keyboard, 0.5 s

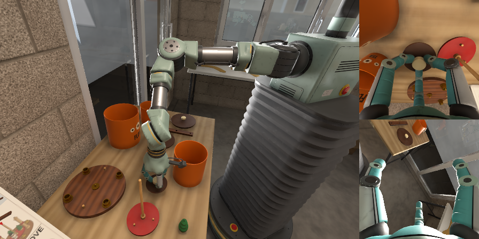R 511 264 1078, -82 57 -4, -25 -29 92, 142, tips 0 -82 147, 71 41 147, -71 41 147. L -45 560 406, 0 100 0, 32 0 -95, 23, tips 0 19 146, 16 -10 146, -17 -10 146. Base. Camera 1366, 4 56 83, 100 -7 0

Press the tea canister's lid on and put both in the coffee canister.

L> a21 r53 w93 e6 x15
